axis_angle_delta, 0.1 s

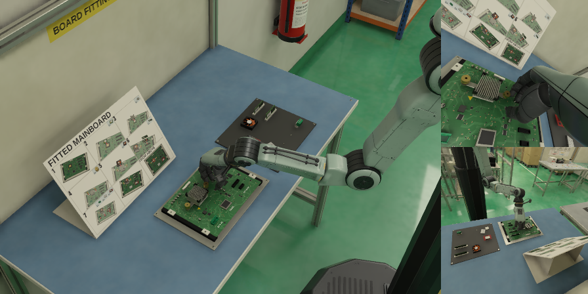R 652 -30 51, 0 0 -100, 78 -63 0, 25, tips 20 35 149, 31 80 150, 8 78 150, -13 48 79. Camera 454 1084 1387, 11 -69 -72, -99 -16 1

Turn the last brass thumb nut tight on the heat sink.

position: 2.5 -1.4 0.0; rotation: -0.27 0.85 -0.45 0.1; gripper: 2.3; thumb: 0.0 0.0 0.0; index: -0.1 -0.4 0.0; middle: 0.0 0.0 -0.1; ring: 0.0 0.0 0.0
